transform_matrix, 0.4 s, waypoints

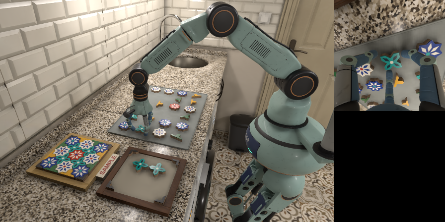R 580 -14 24, -1 0 -100, 44 -90 -1, 62, tips 0 -39 146, 34 20 147, -34 20 146. Base. Camera 485 795 596, -1 -86 -51, -100 0 3
matrix: 0.897 0.441 -0.014 0.580 0.441 -0.897 -0.001 -0.014 -0.013 -0.006 -1.000 0.024; gripper: 0.062; thumb: 0.000 -0.039 0.146; index: 0.034 0.020 0.147; middle: -0.034 0.020 0.146
base: 0.000 0.000 0.000

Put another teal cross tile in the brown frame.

matrix: 0.897 0.441 -0.013 0.579 0.441 -0.898 0.000 -0.015 -0.012 -0.006 -1.000 0.023; gripper: 0.055; thumb: 0.000 -0.034 0.146; index: 0.029 0.017 0.147; middle: -0.029 0.017 0.146
